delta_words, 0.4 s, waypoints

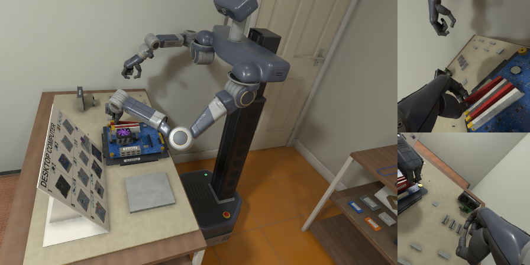R -296 615 1294, 0 100 0, -94 0 -34, 9, tips 17 30 107, 18 65 108, 7 43 74, -10 41 66, -21 39 59. L -314 712 1007, -20 98 5, 30 11 -95, 0, tips 15 -41 124, 24 -55 125, 6 -55 125, -10 -43 56, -22 -42 51. Base. Camera 797, 8 58 81, 99 -14 0

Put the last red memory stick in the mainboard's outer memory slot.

R open 1t500500500i500501500m500500500r500500500l500500499 L right 4t508453467i494526485m499526482r500500500l500500500 B500500500
